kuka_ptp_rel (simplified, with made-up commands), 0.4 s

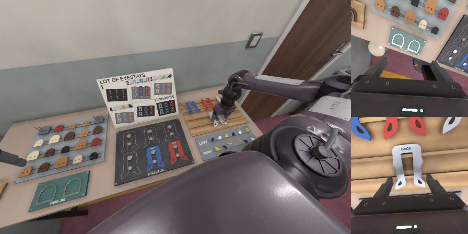R joints 97 92 -117 98 -69 -3 -67, 349 -508 37, 0 0 -100, -28 -96 0, 84. L joints -22 131 22 107 -71 33 129, 445 360 274, 0 0 -100, 0 -100 0, 110. Torso joints 799. Base. Head -31 53. Camera 118 -40 634, 51 -32 -80, -52 -85 0

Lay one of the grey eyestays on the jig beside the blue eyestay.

R: PTP_REL {A1 -0.64, A2 -0.58, A3 -0.43, A4 -0.40, A5 1.09, A6 0.08, A7 0.15}
